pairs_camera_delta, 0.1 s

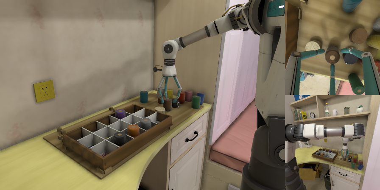R 143 28 1180, 0 94 34, 82 -19 55, 60, tips 0 -36 199, 32 18 199, -31 18 199. Base. Camera 494, 0 -94 -34

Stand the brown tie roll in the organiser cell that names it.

position x=+0 y=+1 z=+0 rotation rx=+0.1 ry=+0.0 rz=+0.0 grip=-5 thumb thumb_x=+0 thumb_y=+4 thumb_z=+0 index index_x=-3 index_y=-2 index_z=+0 middle middle_x=+3 middle_y=-2 middle_z=+0 | base forward=+0 left=+0 turn_left=+0.0
